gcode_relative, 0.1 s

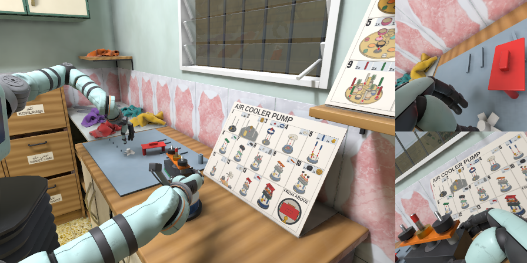R 582 -94 131, -19 95 -26, 98 20 0, 39, tips 12 15 104, 19 67 106, 3 68 106. L 417 393 75, 0 0 -100, -50 -86 0, 30, tips 12 -18 105, 18 -61 105, 3 -61 106. Base. Camera 493 -707 464, 20 93 -32, 98 -21 -1

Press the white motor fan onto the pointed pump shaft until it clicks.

T1 G91 G1 X0.0 Y0.0 Z0.0 A0.0 B0.0 C0.0 S24.6
T2 G91 G1 X-0.2 Y0.1 Z-3.5 A0.0 B0.0 C0.0 S30.1
